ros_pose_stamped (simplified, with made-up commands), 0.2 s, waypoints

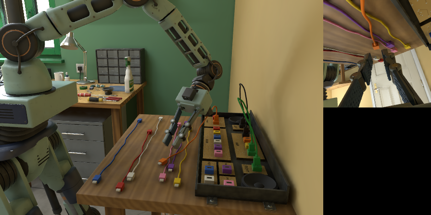R 470 19 58, -36 -68 -64, 88 -47 0, 24. Base. Camera 567 -712 384, -17 94 -29, 98 17 -1
pose: {position: {x: 0.4700, y: 0.0187, z: 0.0584}, orientation: {x: 0.775, y: 0.468, z: -0.364, w: 0.219}}
gripper: {position: 0.0239}
base: {forward: 0.0000, left: 0.0000, turn_left: 0.000}

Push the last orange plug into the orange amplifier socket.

pose: {position: {x: 0.4643, y: 0.0115, z: 0.0554}, orientation: {x: 0.775, y: 0.468, z: -0.363, w: 0.218}}
base: {forward: 0.0000, left: 0.0001, turn_left: 0.000}
